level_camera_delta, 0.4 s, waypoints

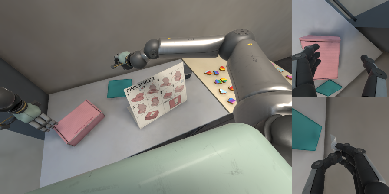R -155 442 551, -54 55 64, -35 -84 42, 0, tips 0 -7 144, 23 -2 144, 0 6 147, -23 -2 144. L -537 556 227, -11 99 7, -79 -13 60, 110, tips 0 65 145, 23 -62 147, 0 -62 147, -23 -63 147. Base. Head -17 56. Camera 733, 0 83 55, 100 0 0

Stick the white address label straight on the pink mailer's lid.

R418504439505492504500t500507497i500500500m500488494r500500500 L499499500t500500500i500500500m500500500r500500500 B500500500 E501500
